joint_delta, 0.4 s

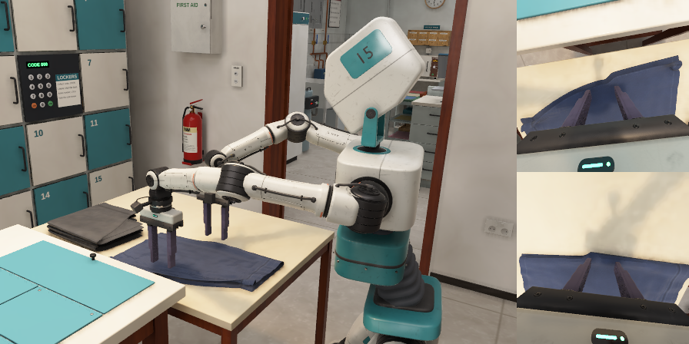R joints 107 3 -129 60 -53 69 144, 565 -55 55, -1 0 -100, -98 19 1, 56. L joints 99 10 -123 40 -60 78 102, 632 179 52, 0 0 -100, 98 -20 -1, 56. Torso joints 306. Base. Camera -65 1297 725, 32 -90 -29, -94 -34 3

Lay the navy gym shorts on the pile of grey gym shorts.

R461474504408499522457500 L493497500493499496498500 B500500500
